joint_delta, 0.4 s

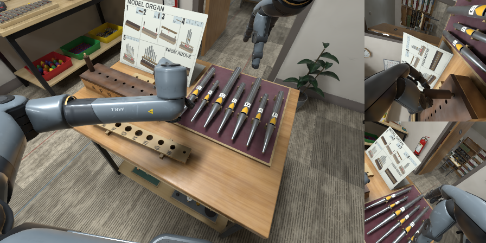R joints 73 59 -37 102 -115 96 -130, 559 -105 323, 0 0 -100, 100 0 0, 96, tips 17 -13 122, 29 106 124, 6 107 125, -18 107 121. L joints 54 52 -67 118 10 -96 52, 598 162 155, 27 59 -76, -96 20 -18, 7, tips 17 -31 124, 25 -63 125, 6 -45 64, -14 -43 57. Torso joints 611. Base. Head 8 52. Camera 125 11 559, 61 9 -79, 14 -99 0

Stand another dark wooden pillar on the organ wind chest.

L495498496495493505504493t502493498i499508498m500500500r500500500
